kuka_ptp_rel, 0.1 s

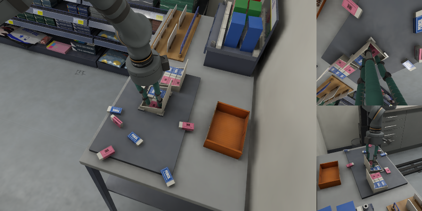R joints -16 52 60 87 -13 24 56, 599 -248 892, 15 -16 -98, -99 1 -15, 37. Torso joints 868. Camera 122 -395 1483, 60 17 -78, 31 -95 4

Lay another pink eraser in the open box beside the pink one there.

PTP_REL {A1 -0.06, A2 0.09, A3 0.06, A4 0.00, A5 -0.06, A6 -0.09, A7 0.07}
